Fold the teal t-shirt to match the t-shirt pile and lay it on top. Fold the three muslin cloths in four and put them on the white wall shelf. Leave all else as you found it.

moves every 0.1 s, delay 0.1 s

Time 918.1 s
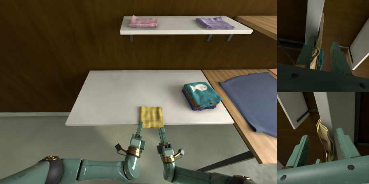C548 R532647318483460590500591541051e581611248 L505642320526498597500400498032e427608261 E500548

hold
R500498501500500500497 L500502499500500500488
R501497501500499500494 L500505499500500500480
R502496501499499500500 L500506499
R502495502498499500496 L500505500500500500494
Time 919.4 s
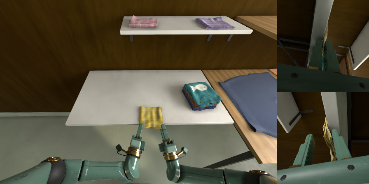C548 R533642319480475595500597526034e593606251 L505645320526498597500400498005e428609260 E500548

hold
R500499500500500500497
hold
hold
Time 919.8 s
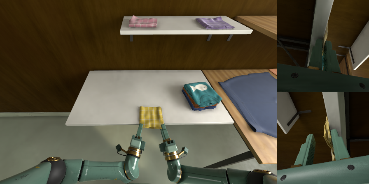C548 R533642319479476595499597524031e594605251 L505645320526498597500400498005e428609260 E500548

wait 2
R499502501500500499490
R499505502500500499481
R499506502
R500505502500500500494
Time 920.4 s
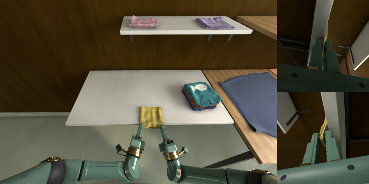C548 R532643320479476595500597524012e593606251 L505645320526498597500400498005e428609260 E500548

R501504501500500500494
R501504501
hold
hold
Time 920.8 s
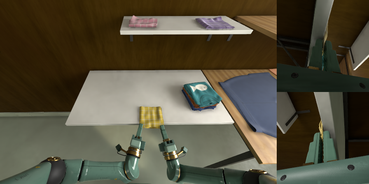C548 R533645320479476595500597525005e592606251 L505645320526498597500400498005e428609260 E500548

hold
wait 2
R499498499498499500500 L500499499
R499497499496499500500 L500498499
R500495499493499499500 L500496499
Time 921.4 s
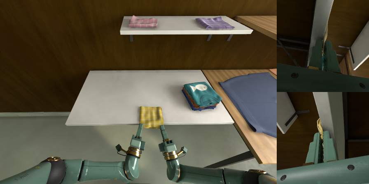C548 R532645320478478595500597523005e594605252 L505644320526499597500400499005e428609260 E500548

R501493499492499499500 L500494499
R500493499491499500500 L500493500499500500500
R500493499492498500500 L500493500498500500500
R500493500492498500500 L500493499497500500500
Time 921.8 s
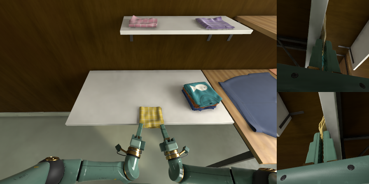C548 R533643320477489597500599511005e600602252 L505642320526500597500400500005e427608261 E500548

R500492500491498500500 L500493499496499500500
R500492500491499500500 L500493500497499500500
R500493500492499500500 L500494500497500500500
R500494500494499500500 L500495500
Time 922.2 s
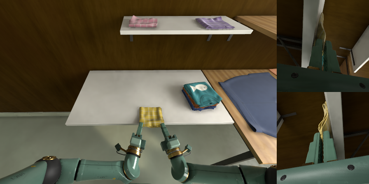C548 R533640320475502597500600498005e606597253 L505639320525504597500400504005e425608261 E500548

R499495499495499500500 L500496500498500500500
R500497499
hold
hold
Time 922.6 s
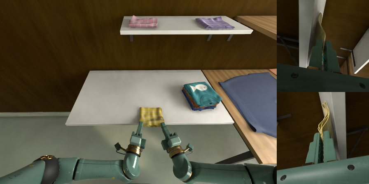C548 R533638320474507596500600492005e607596253 L505638320526507596500400507005e424607261 E500548

hold
hold
R499500500500500500505
hold
R500499500500500500497
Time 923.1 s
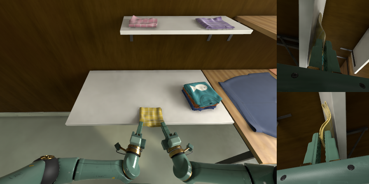C548 R532638320474507596500600493010e607596254 L505638320526507596500400507005e424607261 E500548

R500499499500500500495
hold
R500500500
hold
R500500500500500500490
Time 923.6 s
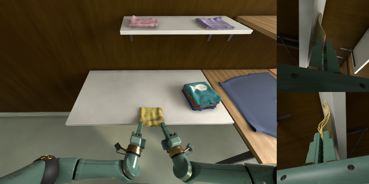C548 R533638320474507596500600493004e607596253 L505638320526507596500400507005e424607261 E500548

hold
hold
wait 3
R500497501499500500500e503496505 L500497500498500500500
R500494502497500500500 L500494502497500500500
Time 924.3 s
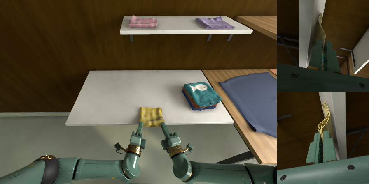C548 R533638320474508596500600492004e607596254 L505638320526507596500400508005e424607261 E500548

R500490504495500500500 L500491504495500500500
R500489504494500500500 L500488505494500500500
R500487505494500500500 L500486505493500500500e494494509
R500487506493500500500 L500487505493500500500
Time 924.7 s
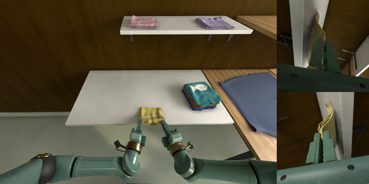C548 R533633322474515595500599484004e610592256 L505633322526515595500401516005e421606264 E500548

R500487506493500500500 L500487506493500500500
R500486506494500500500 L500487507493500499500
R501486506494500500500 L500486507493500499500
R500487507493500500500 L500486507493500500500
